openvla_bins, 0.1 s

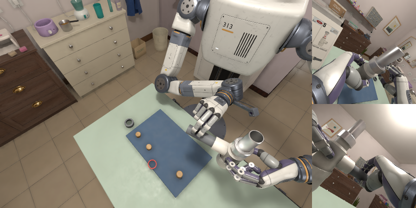R 133 89 474, -64 76 11, -35 -16 -92, 24, tips 12 25 124, 23 64 125, 5 65 126, -10 43 56, -22 41 51. L 228 146 433, -70 -40 58, 66 -68 33, 44, tips 10 -15 124, 23 -74 125, 6 -76 125, -10 -42 56, -22 -41 51. Base. Camera 1529, -4 -56 -83

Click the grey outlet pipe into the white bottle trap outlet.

126 127 129 128 128 128 26 128 128 128 128 128 128 128 128 128 128 128 128 128 128 128 128 128 128 128 128 128 77 128 128 128 128 128 128 128 128 128 128 128 128 128 128 128 128 128 128
